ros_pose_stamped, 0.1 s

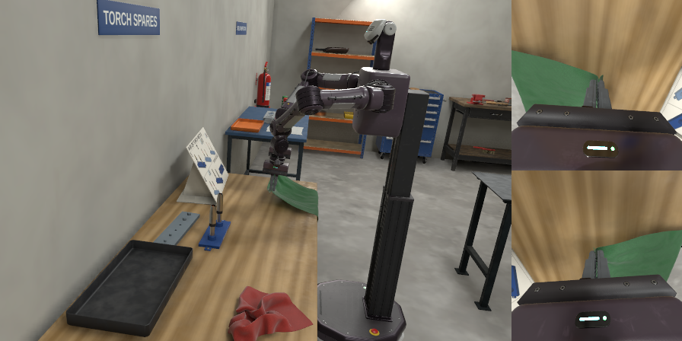R 473 -133 102, 6 0 -100, -100 0 -6, 2. L 473 130 100, 6 0 -100, 100 -1 6, 2. Base. Camera 364 1921 775, 10 -94 -32, -99 -13 7
right_pose: {position: {x: 0.4731, y: -0.1327, z: 0.1016}, orientation: {x: -0.706, y: 0.708, z: -0.021, w: 0.021}}
right_gripper: {position: 0.0021}
left_pose: {position: {x: 0.4733, y: 0.1303, z: 0.0999}, orientation: {x: 0.709, y: 0.705, z: 0.022, w: 0.023}}
left_gripper: {position: 0.0022}
base: {forward: 0.0000, left: 0.0000, turn_left: 0.000}

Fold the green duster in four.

right_pose: {position: {x: 0.5139, y: -0.1332, z: 0.0984}, orientation: {x: -0.704, y: 0.706, z: -0.051, w: 0.053}}
right_gripper: {position: 0.0000}
left_pose: {position: {x: 0.5139, y: 0.1295, z: 0.0973}, orientation: {x: 0.708, y: 0.703, z: 0.050, w: 0.050}}
left_gripper: {position: 0.0000}
